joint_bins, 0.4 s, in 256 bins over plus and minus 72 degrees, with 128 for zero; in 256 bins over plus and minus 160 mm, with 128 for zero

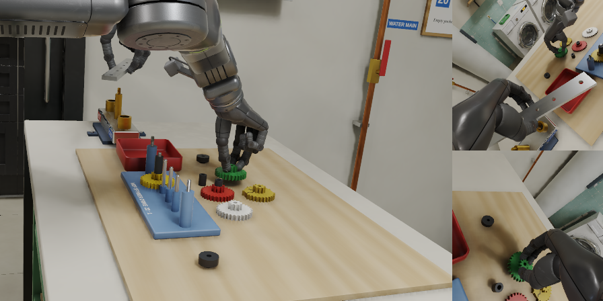R joints 97 5 -113 70 74 -42 49, 587 76 48, 0 0 -100, 87 49 0, 9, tips 15 33 124, 24 58 125, 6 57 125, -10 40 61, -21 40 55. L joints 132 80 -121 121 86 -59 22, 425 322 181, 0 0 -100, -94 35 0, 23, tips 15 -27 124, 24 -65 125, 6 -65 125, -10 -43 56, -22 -42 51. Torso joints 299. Base. Camera 194 -827 355, 37 89 -28, 93 -36 10

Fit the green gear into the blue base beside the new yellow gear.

142 136 132 147 132 118 134 0 128 128 128 128 128 128 128 128 128 128 128 127 128 128 127 128 128 128 128 128 128 128 20 128 128 128 128 128 128 128 128 128 128 128 128 128 128 128 128 128 128 128
